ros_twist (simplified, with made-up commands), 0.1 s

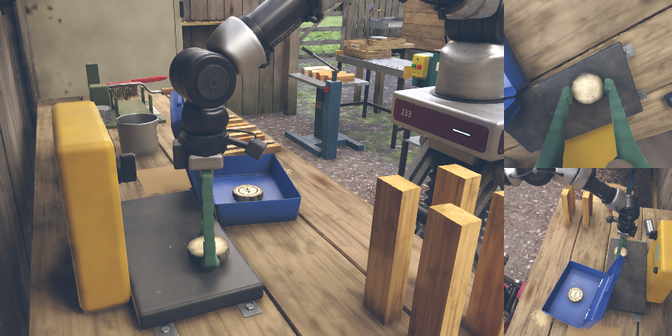R 714 155 52, 0 0 -100, 25 97 0, 65. Camera 895 747 428, -37 -85 -37, -92 39 0

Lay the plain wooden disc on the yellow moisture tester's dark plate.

twist: {linear: {x: 0.000, y: 0.000, z: -0.008}, angular: {x: 0.00, y: 0.00, z: 0.00}}
gripper: {position: 0.086}
